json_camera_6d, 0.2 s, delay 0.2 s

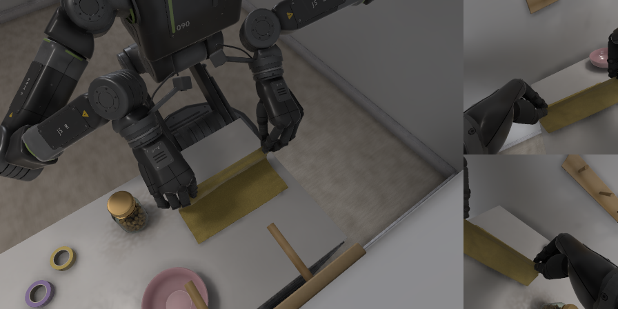R -83 75 603, 14 59 79, 56 62 -56, 0, tips 14 40 125, 22 50 126, 2 47 126, -13 47 122, -28 48 109. L 73 -19 655, -12 73 68, -56 -61 56, 0, tips 15 -40 125, 21 -51 126, 6 -50 127, -12 -47 122, -28 -49 110. Camera 660, -3 -52 -85
{"right": {"position": [-0.083, 0.075, 0.603], "rotation": [0.820, -0.518, 0.245, 0.556, 0.615, -0.559], "gripper": 0.000, "thumb": [0.014, 0.040, 0.125], "index": [0.022, 0.050, 0.126], "middle": [0.002, 0.047, 0.126], "ring": [-0.013, 0.047, 0.122], "little": [-0.028, 0.048, 0.109]}, "left": {"position": [0.073, -0.019, 0.655], "rotation": [-0.819, 0.310, -0.482, -0.560, -0.613, 0.557], "gripper": 0.000, "thumb": [0.015, -0.040, 0.125], "index": [0.021, -0.051, 0.126], "middle": [0.006, -0.050, 0.127], "ring": [-0.012, -0.047, 0.122], "little": [-0.028, -0.049, 0.110]}}

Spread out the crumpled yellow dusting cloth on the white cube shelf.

{"right": {"position": [-0.115, -0.010, 0.564], "rotation": [0.825, -0.509, 0.246, 0.565, 0.732, -0.381], "gripper": 0.000, "thumb": [0.020, 0.077, 0.104], "index": [0.018, 0.028, 0.115], "middle": [0.005, 0.036, 0.119], "ring": [-0.013, 0.047, 0.122], "little": [-0.028, 0.048, 0.109]}, "left": {"position": [0.041, -0.104, 0.617], "rotation": [-0.790, 0.345, -0.507, -0.564, -0.733, 0.381], "gripper": 0.000, "thumb": [0.020, -0.077, 0.105], "index": [0.019, -0.028, 0.114], "middle": [0.005, -0.037, 0.120], "ring": [-0.012, -0.048, 0.122], "little": [-0.028, -0.049, 0.110]}}
